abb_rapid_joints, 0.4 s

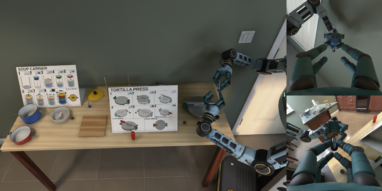R joints 15 45 -9 118 106 -73 61, 423 -110 279, 8 92 -39, 91 -22 -34, 3, tips 19 -9 131, 19 10 131, -19 5 130, -19 -8 131. L joints 16 4 -15 88 112 -81 -147, 438 -36 267, -14 -96 26, 90 -23 -37, 35, tips 19 26 131, 19 -26 131, -19 -26 131, -19 26 131. Torso joints 738. Base. Camera 534 838 1080, 26 -65 -71, -94 -33 -4
T_ROB_R: MoveAbsJ [14.9,44.9,-9.1,118.2,106.1,-73.4,61.1], vmax, fine, tool0;
T_ROB_R: g_MoveTo 3.2;
T_ROB_R: Set_thumb [18.9,-9.3,130.9];
T_ROB_R: Set_index [18.6,10.1,131.4];
T_ROB_R: Set_middle [-18.6,4.9,130.3];
T_ROB_R: Set_ring [-18.6,-8.0,131.0];
T_ROB_L: MoveAbsJ [16.2,4.1,-14.5,88.1,111.5,-80.7,-147.0], vmax, fine, tool0;
T_ROB_L: g_MoveTo 34.9;
T_ROB_L: Set_thumb [18.9,25.6,130.8];
T_ROB_L: Set_index [18.6,-25.6,130.8];
T_ROB_L: Set_middle [-18.6,-26.1,131.0];
T_ROB_L: Set_ring [-18.6,25.7,131.0];
Set_torso [738.0];
Set_base [0.0,0.0,0.0];

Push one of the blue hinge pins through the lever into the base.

T_ROB_R: MoveAbsJ [14.9,44.7,-9.4,118.3,105.8,-73.2,61.2], vmax, fine, tool0;
T_ROB_R: g_MoveTo 0.0;
T_ROB_R: Set_thumb [18.9,-5.7,129.5];
T_ROB_R: Set_index [18.6,3.7,129.2];
T_ROB_R: Set_middle [-18.6,1.0,128.8];
T_ROB_R: Set_ring [-18.6,-3.6,129.4];
T_ROB_L: MoveAbsJ [16.1,4.3,-14.4,88.2,111.6,-80.9,-147.5], vmax, fine, tool0;
T_ROB_L: g_MoveTo 35.1;
T_ROB_L: Set_thumb [18.9,26.0,130.3];
T_ROB_L: Set_index [18.6,-25.9,131.0];
T_ROB_L: Set_ring [-18.6,26.0,130.9];
Set_base [-0.1,-0.2,0.0];
